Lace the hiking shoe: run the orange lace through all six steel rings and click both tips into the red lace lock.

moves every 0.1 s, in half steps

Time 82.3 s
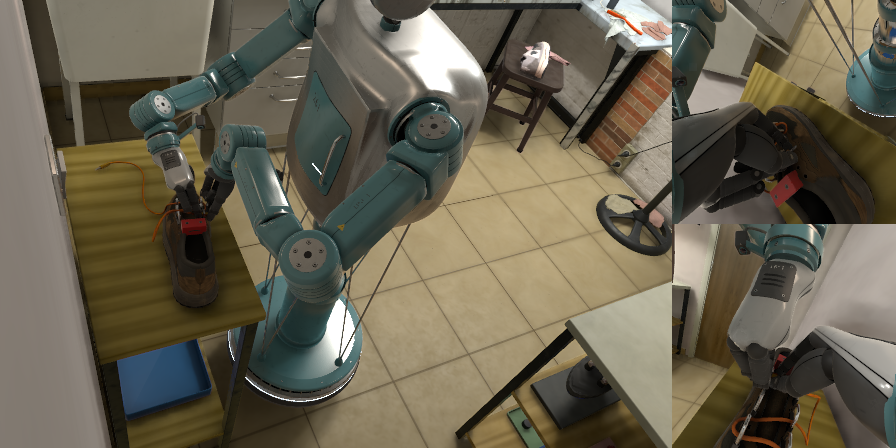C547 R473719441542587475520464409000t515537625i516554626m507544566e478699536 L480720443485590459531465412000t515463624i516444626m507457573e526669378

Lt501490497m500500497
Li502509497m500500497
Lm500500497
hold
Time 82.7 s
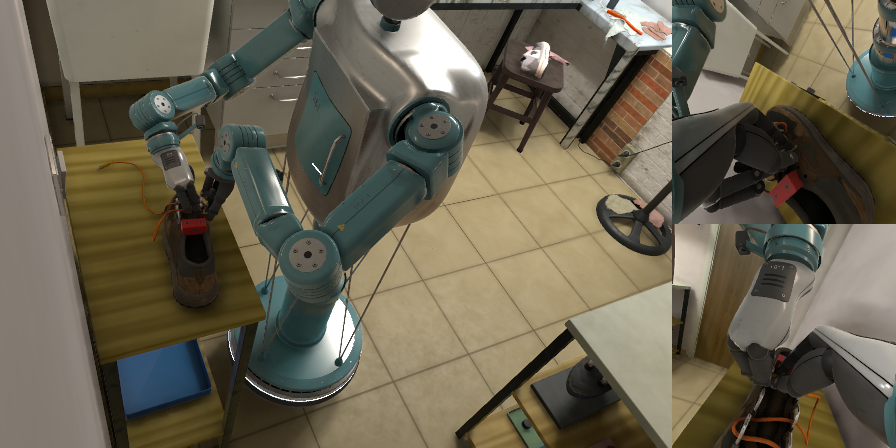C547 R473719441542587475521464409000t515536625i516554626m507544566e478699536 L480720443485590459531465412000t515462624i517444626m507457569e526669378

Lm500500497
Ri501493498m500500501
Rt500503499i500498499m500500503 Lm500500497
R500502500502500499500t500498499i499505499m500500506
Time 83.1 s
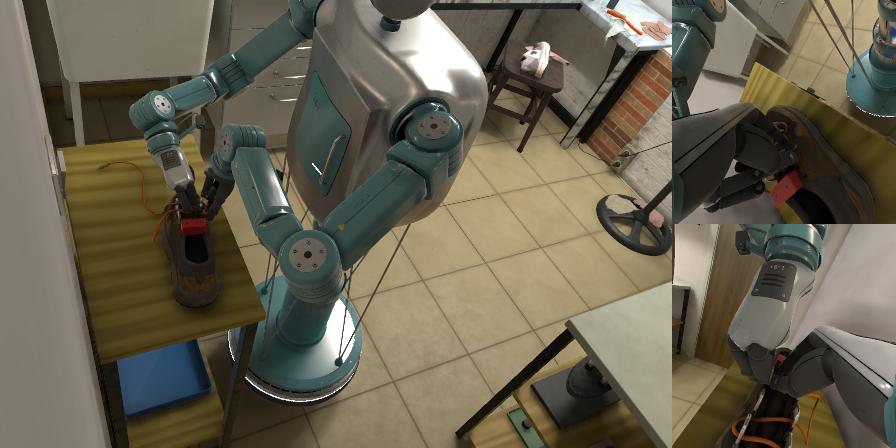C547 R473719441542587475520464409000t515535625i516554626m507544568e478699536 L480720443485590459532465412000t515462624i517444626m507456566e526669378

Rt500496499i499508499m500500506 Lm500499497
R498496501t500496500i499509499m500500505 L502500499500504500500
R493484505i499506499 L508500499501518502500
R491474510498500501500i500502500 L514502497501530502500
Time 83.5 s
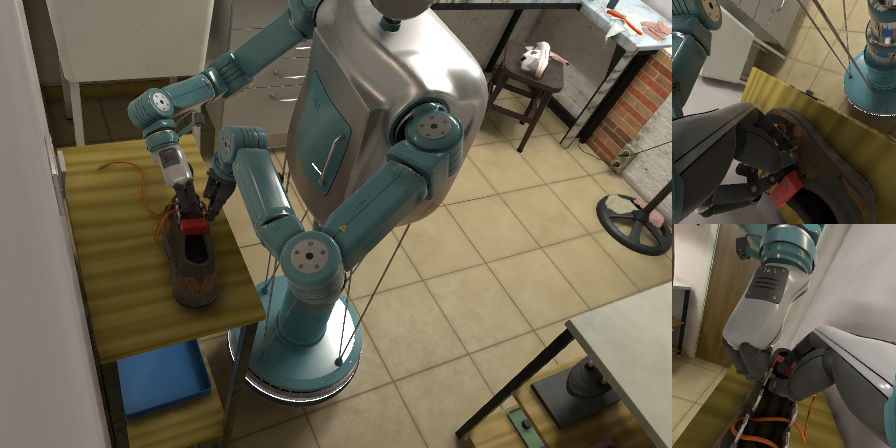C547 R473717442542587475520464409007t515531625i515562625m507544574e477698536 L481720443481590461524465409000t515462624i517444626m507455563e526669377

R493464515492498501500 L515502495500536500500
R502462516485496499500t500501500 L516502492499538498500
R514468514478494499500 L516502492501540497500
R522476509474492499500 L524500489501538496500
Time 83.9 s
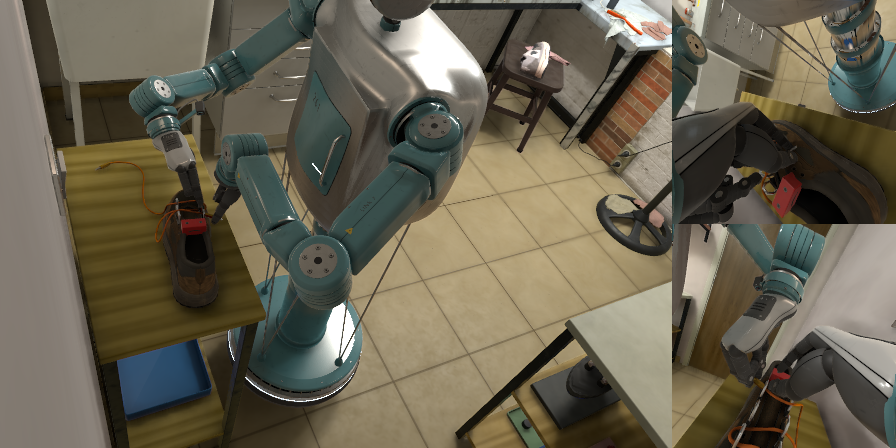C547 R474710444543584466523454414006t515532625i516562625m507544574e477699539 L484720441472590468498466406000t515462624i517444626m507455563e529667374

R526480508472490499500 L535496485499534492500
R528484507472490499500 L547490483498528484500
R527486505472490499500 L553478483499516473500
R527488505472492499500 L552466485505508473500
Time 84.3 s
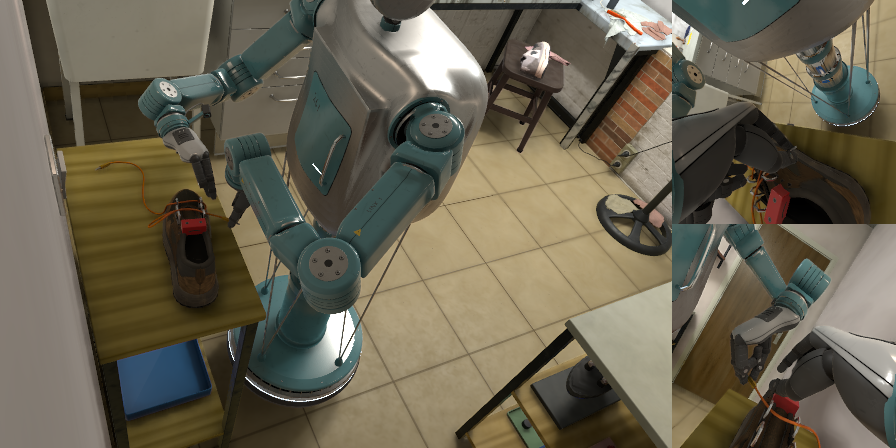C547 R480706445546576453529438427006t515532625i516562625m507544574e483703542 L494717438479594472478467408000t515462624i517444626m507455563e532664370

R527488505472492499500 L544462486519506482500
R529488504472490499500 L536466487532506495500
R530486502472490499500 L526472489537504504500
R530488502472490499500 L519476489539504507500
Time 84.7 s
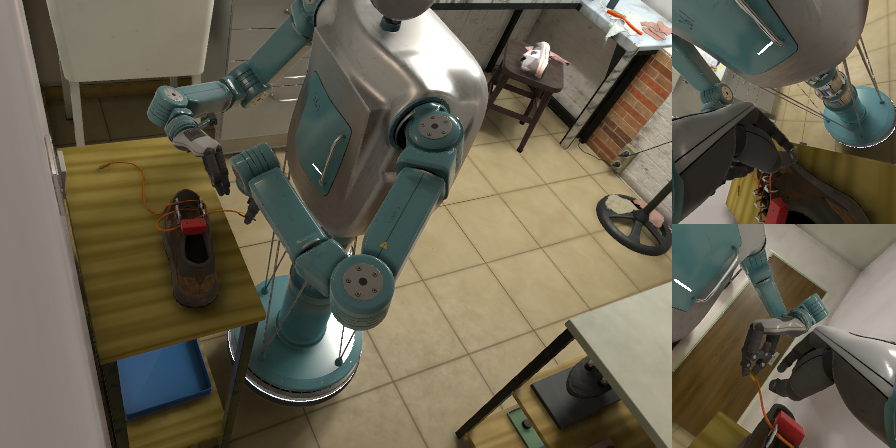C547 R486703445549565442533424443006t515532625i516562625m507544574e489706542 L501710437481598494473489404000t515462624i517444626m507455563e543662364

R527488505471490498500 L516478492539506507500
R527488505471490498500 L516478492539506509500
R529488504472492499500 L518478491538506510500
R529488504472492499500e516508498 L518478491538504510500t502491498
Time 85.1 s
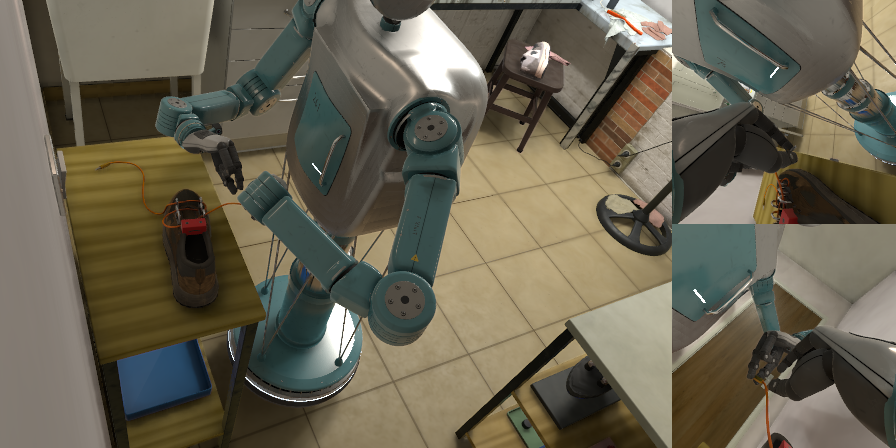C547 R492700446554551433535414462006t515532625i516562625m507544574e495710541 L505705436475594522469514406000t515462624i517444626m507455563e558663359

R529488502472490499500e506502504 L516478492538506510500
R527490503472490499500e499500504 L516480492538506510500
R527490503472490499500e502502499 L516480492537506508500
R525490504475492501500e509504495 L516482492537506508500
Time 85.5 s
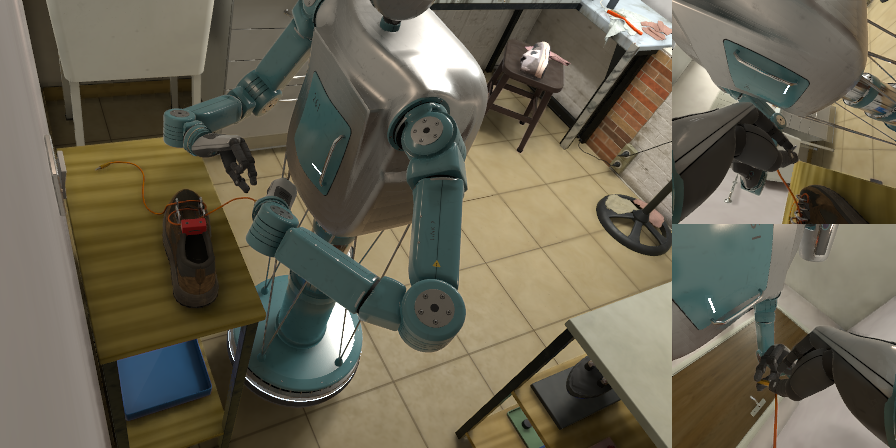C547 R498697447558537428537409483006t515532625i516562625m507544574e496710541 L508700435471583547464536414000t516462625i517444626m507455563e570663357

R520490501480494499500e506502494 L512486493531504508500
R513494502487496498500e503500497 L509490495521502505500
R506498500 L504494499510502503500
hold
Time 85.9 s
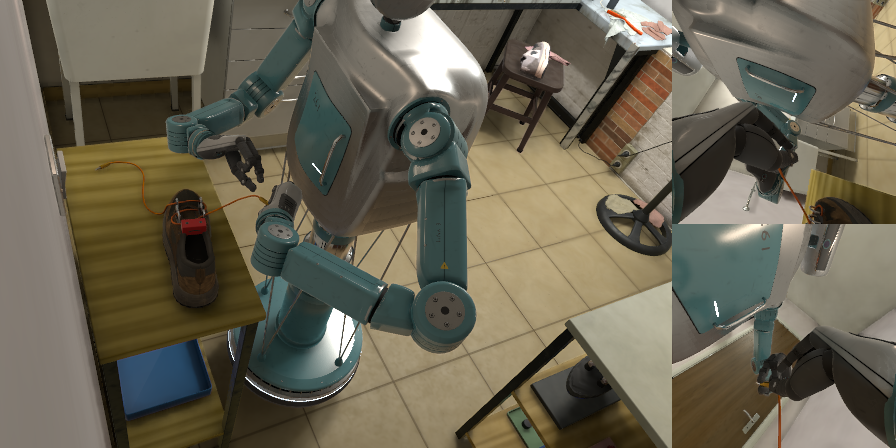C547 R500696447560531426537408491006t515532625i516562625m507544574e497710540 L509698435469575558462546420000t516462625i517444626m507455563e574664358

R500500500
hold
hold
R507502489500502500500e494498502
R515506477498504501500e492498501
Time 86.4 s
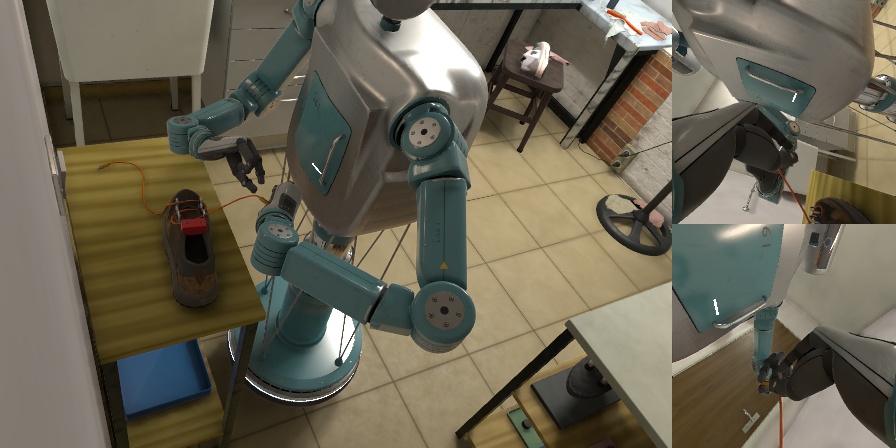C547 R501696445560531426537408491006t515532625i516562625m507544574e496710540 L509698435469575558461546420000t516462625i517444626m507455563e574664358

R517508470498504501500
R514506469498504501500
R509504471500504500500
R503502480
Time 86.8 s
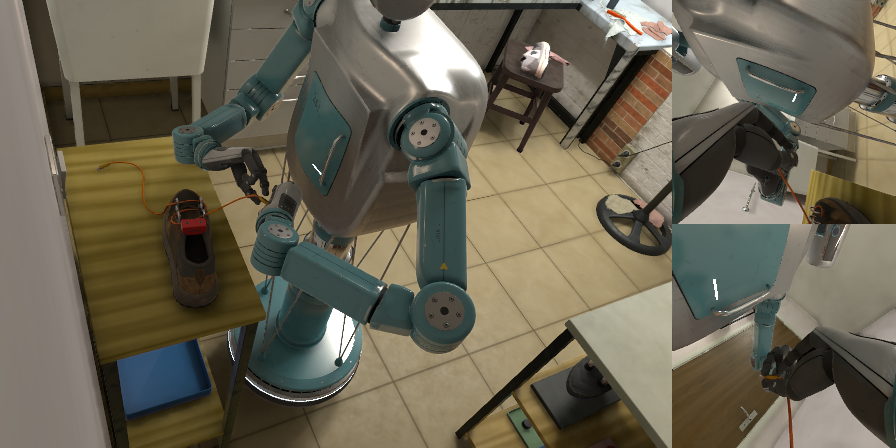C547 R504697439558531424537408491006t515532625i516562625m507544574e497710537 L509698435469575558461546420000t516462625i517444626m507455563e574664358

R500500489
hold
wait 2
Rt500506500i500496500
hold
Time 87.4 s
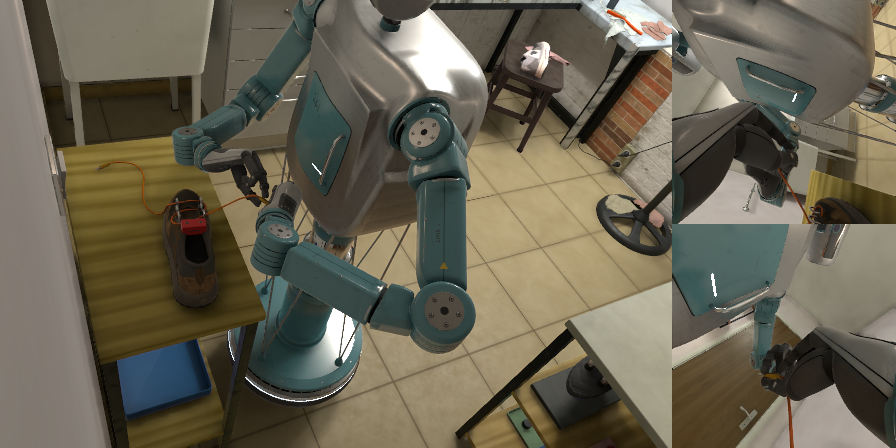C547 R504697438558531424537408491004t515533625i516561625m507544574e497710536 L509698435469575558461546420000t516462625i517444626m507455563e574664358

Rt500506500i500496500
Rt500506499i500496500
Rt500500499i500496500
Rt501503499i501498499
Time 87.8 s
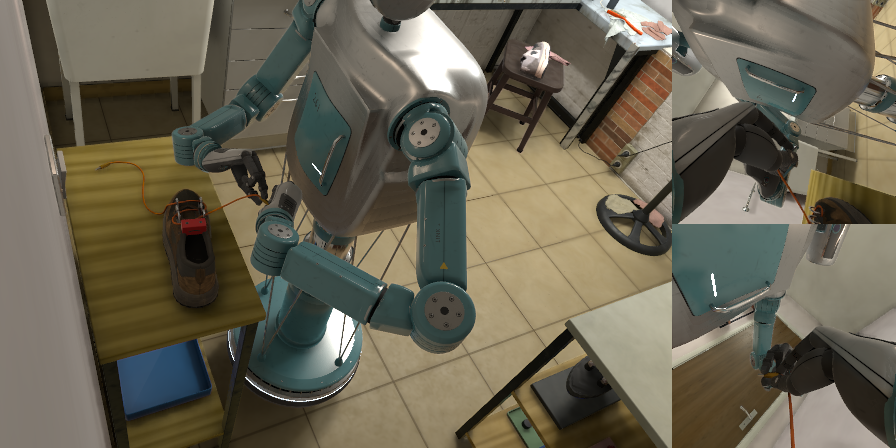C547 R504697438558531424537408491000t514538625i516558626m507544574e497710536 L509698435469575558461546420000t516462625i517444626m507455563e574664358

Rt501508498i501494498m500500498
Rt502513496i502491496m500500497
Rm500500497
Rt501512496i501490496m500500497
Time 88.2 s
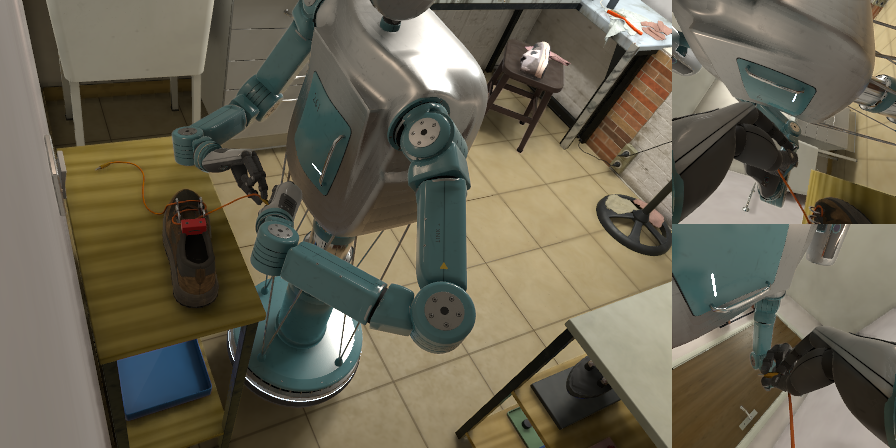C547 R504697438558531424537408491000t515539624i517557625m507544571e497710536 L509698435469575558461546420000t516462625i517444626m507455563e574664358

R500500500m500500497
Rm500500497
Rm500500497
Lt502493498i500507498
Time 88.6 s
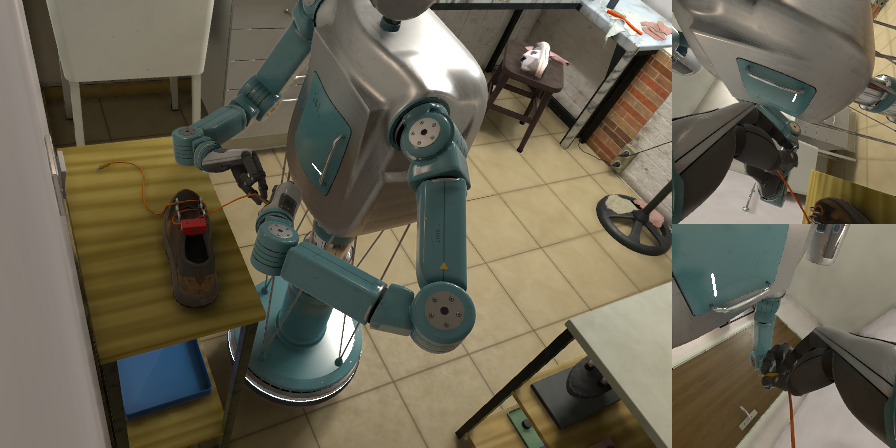C547 R504697438558531424537408491000t515539624i516557625m507544568e497710536 L509698435469575558461546420000t516462625i517444626m507455563e574664358

Rm500500497 Lt501498499i500502499
Lt500501500i501500500
Rm500500497 Lt500502500i501499500
Lt500502500i500498500
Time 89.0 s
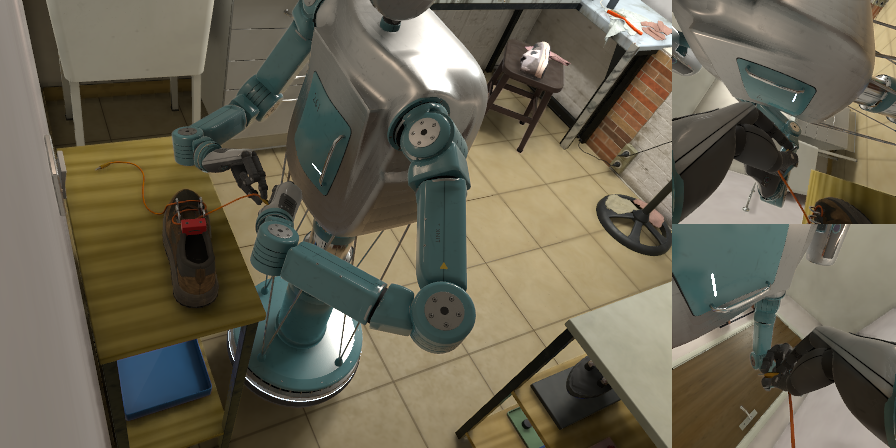C547 R504697438558531424537408491000t515539624i516557625m507544565e497710536 L509698435469575558461546420000t515464625i517442626m507455563e574664358

Lt500502500i499498500
Rm500501499 Lt500505500i499495500m500500502
Li499497500m500502504
Li499498499m500501507
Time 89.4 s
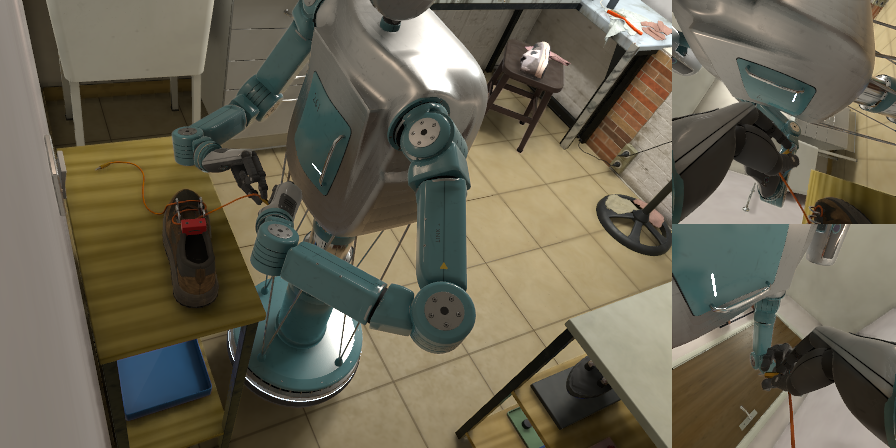C547 R504697438558531424537408491000t515539624i516557625m507545563e497710536 L509698435469575558461546420004t515467625i516439626m507456564e574664358

Lm500500504
Lt500500499m500500502
Lm500500502
hold
Lm500500502
Lm500500502
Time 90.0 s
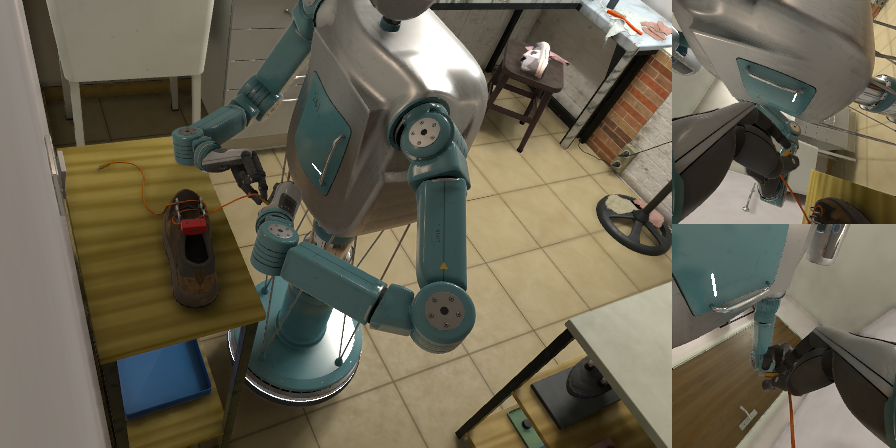C547 R504697438558531424537408491000t515539624i516557625m507545563e497710536 L509698435469575558461546420006t515469624i516438625m507457571e574664358

L506496494m499500502
R498500501501500502500 L514490486m499500502
R490500502508506510500 L517486481m500499502
R481500500515514518500 L510486480501498497500
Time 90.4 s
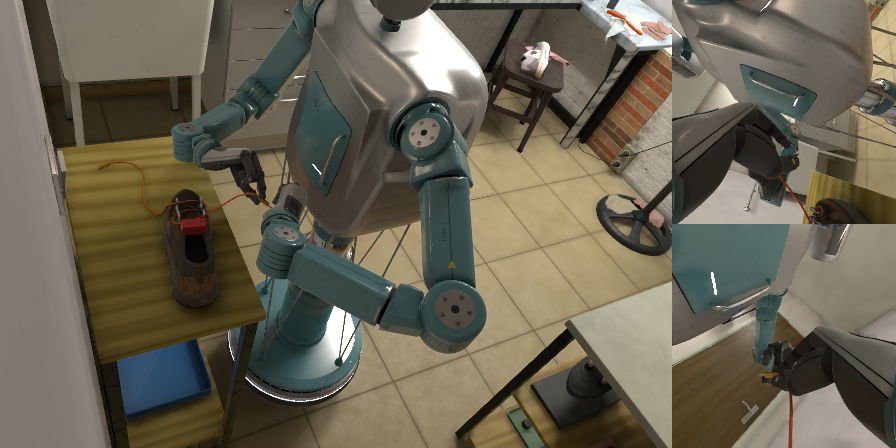C547 R502697438554536424541410486000t515539624i516557625m507545563e496710537 L512696432469575558461546420006t515469624i516438625m506457574e577661357

R473498501519518523500 L491488480502494495500
R471498502521518524500 L470492483502490495500
R473498501524518525500 L450498484504488492500e470506500
R473500501522520526500 L435500485503486490500
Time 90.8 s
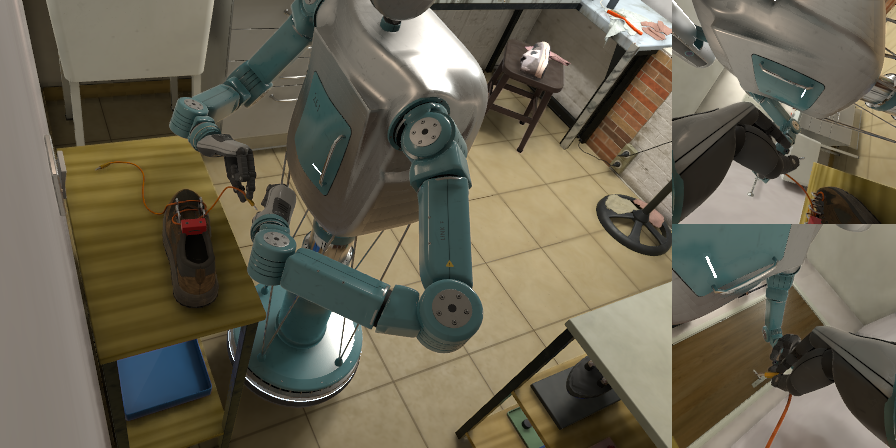C547 R496698439535556425553422466000t515539624i516557625m507545563e489707544 L505695428469576557470549418006t515469624i515438625m507456574e575661357

R474500499522520526500 L428502488503484490500
R476500498522518526500 L426504490503484490500
R478498497522518526500 L426506490504484492500
R480500497522518526500 L427508492504484492500
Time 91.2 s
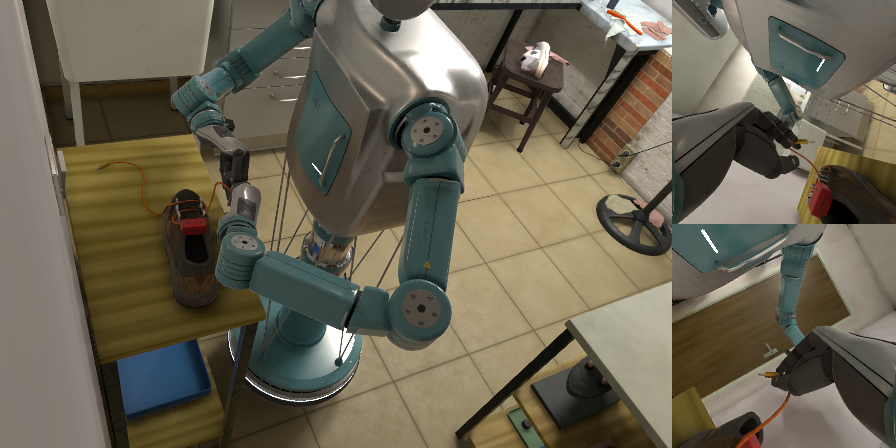C547 R491698438516571431559438449000t515539624i516557625m507545563e481701547 L491696426468576556481553417006t515469624i515438625m507456574e565666359

R483498495520518527500 L426508495504484494500
R487500494520518527500 L427510497502484495500
R489500493523518528500 L428512500502484495500e452510515
R488498491523516528500 L429514502503484497500e453508517
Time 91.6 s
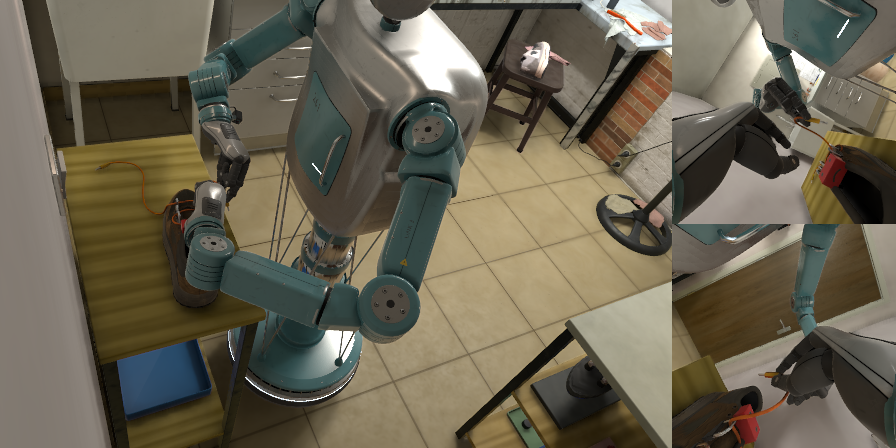C547 R486699438490583445562462431000t515539624i516557625m507545563e475696545 L474698426465576554494556417006t515469624i515438625m507456574e555669362

R490498489521516529500 L431516504502486499500
R490500489521516529500 L436516506502486499500
R491502488521518529500 L445516507502488499500
R487506488521518529500 L453514506503490501500
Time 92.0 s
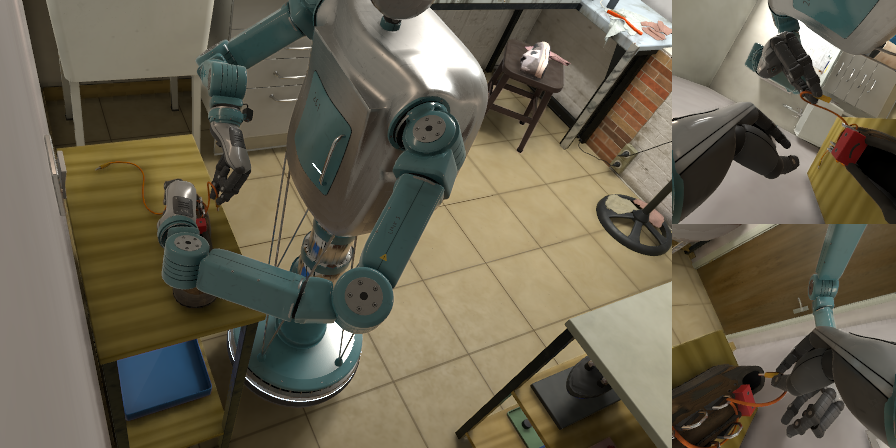C547 R483699436470586458559483421000t515539624i516557625m507545563e471692537 L462701427462576552501557418006t515469624i515438625m507456574e546672367

R482514485518514526500 L462510505501492502500
R476520485516512520500 L468508505500492500500
R475524490509508512500 L476506504500494500500
R481522494 L484506502
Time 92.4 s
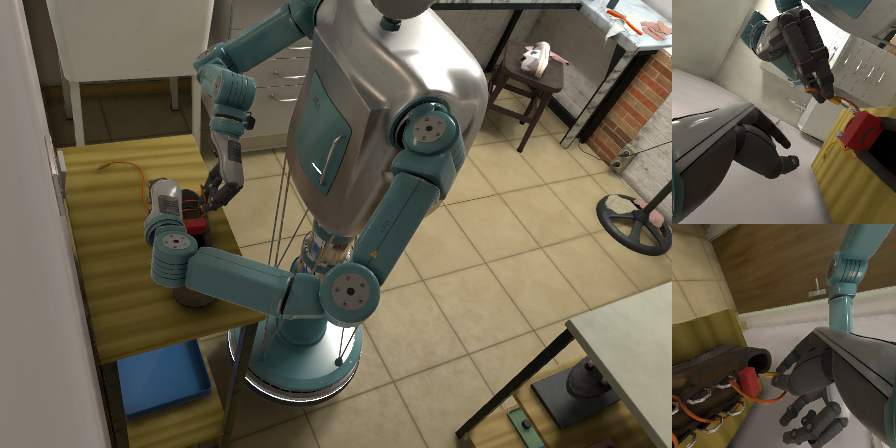C547 R478703434454584471553500415000t515539624i516557625m507545563e470690530 L455703428459575551505558418006t515469624i515438625m507456574e542674370

R489514498 L492502501
hold
L500500500
hold
hold
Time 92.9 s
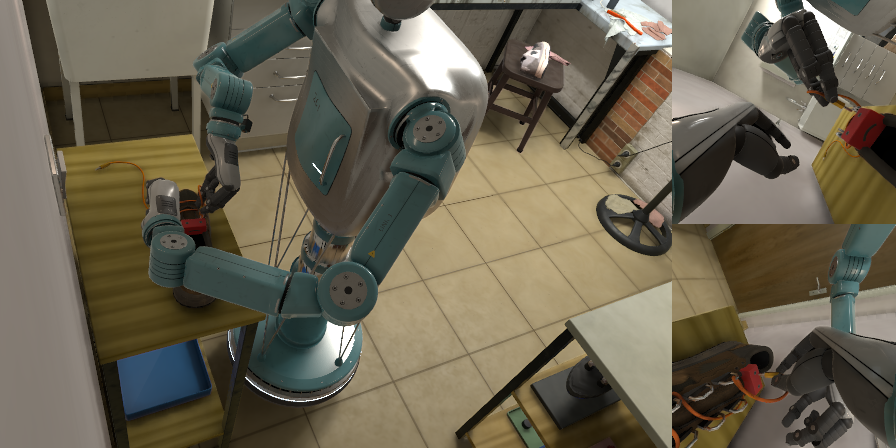C547 R477704434454584471553500415000t515539624i516557625m507545563e471691531 L454703428458575551505558418006t515469624i515438625m507456574e541674370

R500504500492500496500
R499510503485500493500
R497514503487500494500
R499514503
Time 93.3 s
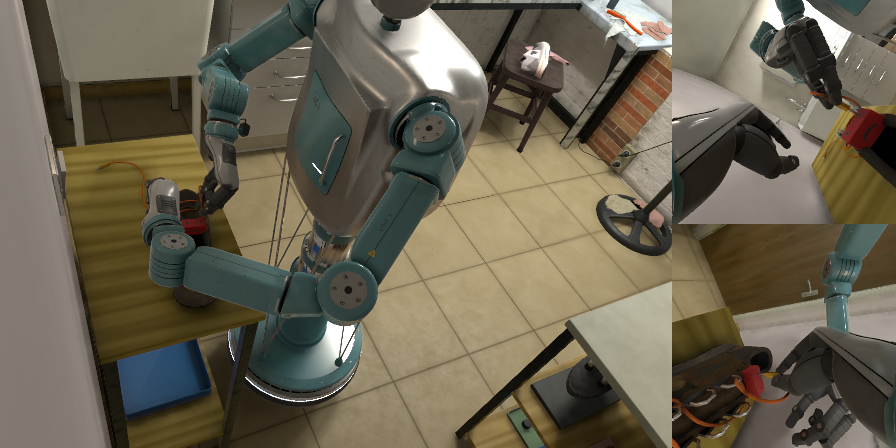C547 R477706434457583465553492416000t515539624i516557625m507545563e472693535 L454703428458575551505558418006t515469624i515438625m507456574e541674370

R500514500
R500516500
R500514500
R500514500500500500500
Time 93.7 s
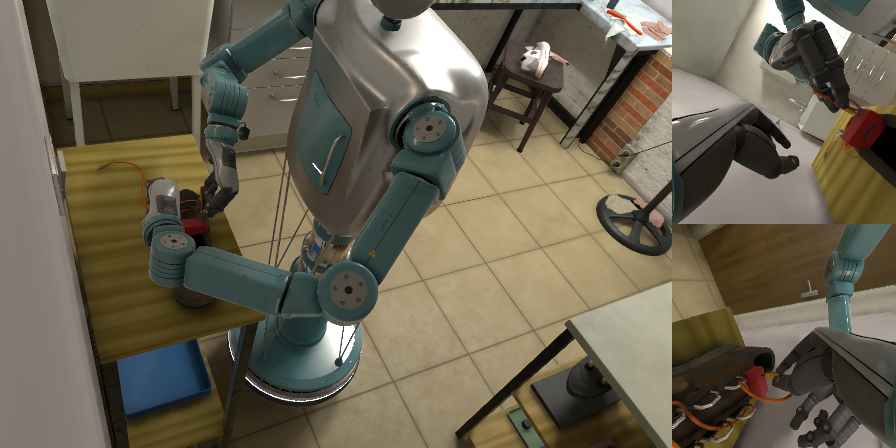C547 R477708433457583464553491416000t513540624i516557625m507545563e473694536 L454703428458575551505558418006t515469624i515438625m507456574e541674370

R498508501
R498502501
R498500501
hold
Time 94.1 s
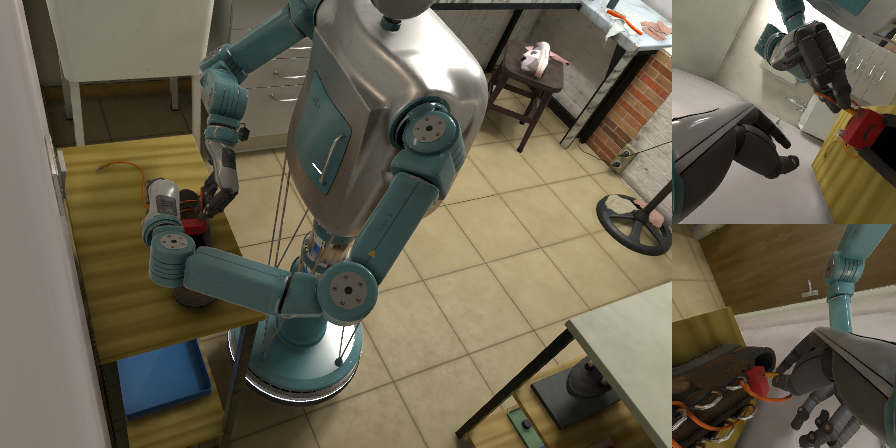C547 R477709434457583464553491416000t514540624i516557625m507545563e473694536 L454703428458575551505558418006t515469624i515438625m507456574e541674370

hold
Rt502509497i501491497
Rt502503499i501496499m499500503
Rt502495500i500502500m500497507
Rt501493500i499504500m500497508
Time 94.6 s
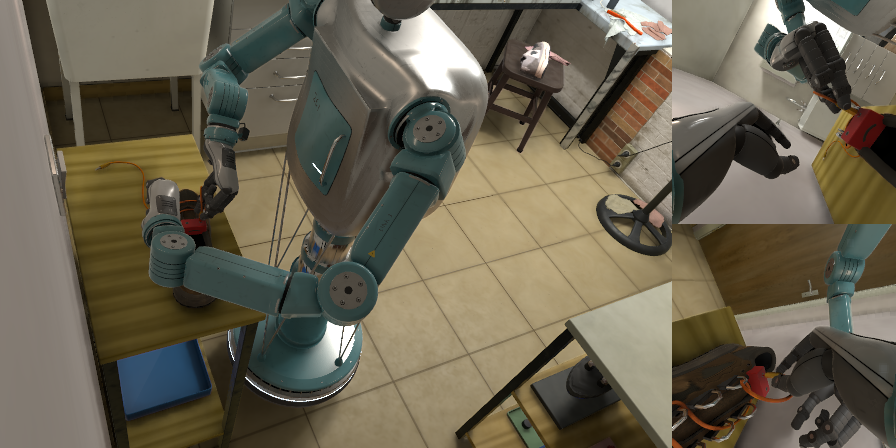C547 R477709434457583464553491416000t514539624i516557625m506545565e473694536 L454703428458575551505558418006t515469624i515438625m507456574e541674370

Rt501493500i499505500m500500507
hold
Rt500498500i500501500m500500502
Rm500500502
hold
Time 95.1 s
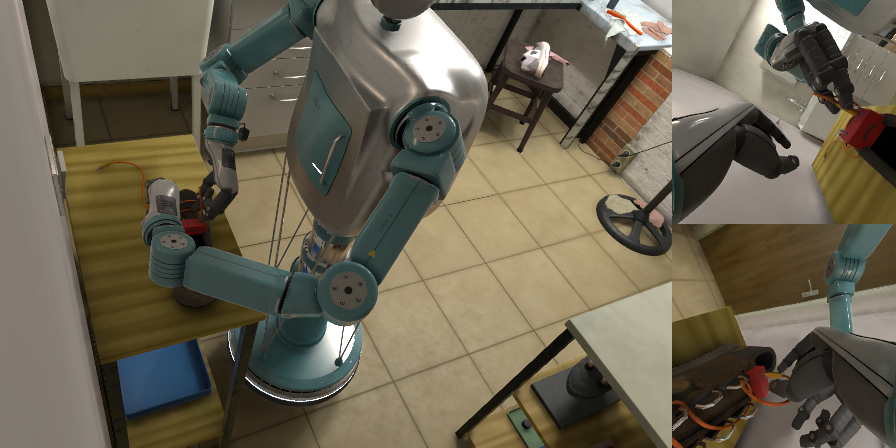C547 R477709434457583464553491416007t515531624i516562625m507543574e473694536 L454703428458575551505558418006t515469624i515438625m507456574e541674370

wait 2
R501498502t500501500
R506484506
R512468510
R512450510499502496500
